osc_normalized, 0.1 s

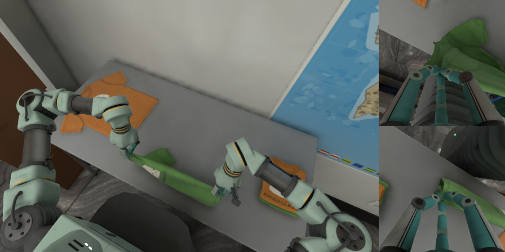R 383 -175 151, -23 0 -97, 1 100 -1, 3, tips 0 -6 148, 10 6 147, -9 6 147. L 356 206 187, -13 0 -99, 86 -51 -11, 4, tips 0 6 147, 10 -7 148, -9 -8 146. Base. Camera 160 -128 888, 49 21 -85, 43 -90 3

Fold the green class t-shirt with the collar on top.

[0.017, 0.002, -0.025, 0.004, 0.047, 0.000, 0.61, 0.000, 0.000, 0.000, 0.000, 0.000, 0.000, 0.000, 0.000, 0.000, 0.037, 0.001, -0.032, -0.002, 0.027, 0.000, 0.63, 0.000, 0.000, 0.000, 0.000, 0.000, 0.000, 0.000, 0.000, 0.000, 0.000, 0.000, 0.000]
